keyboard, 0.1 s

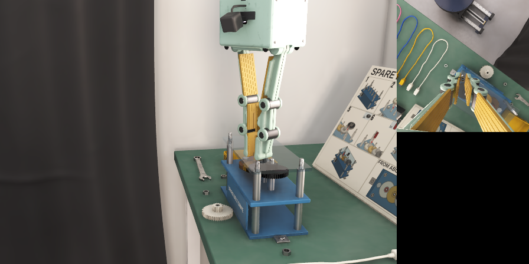R 101 198 680, 0 100 0, -60 0 80, 12. Base. Camera 370, 0 25 97, 100 0 0

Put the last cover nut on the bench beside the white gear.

> a1 r4 e8 x12
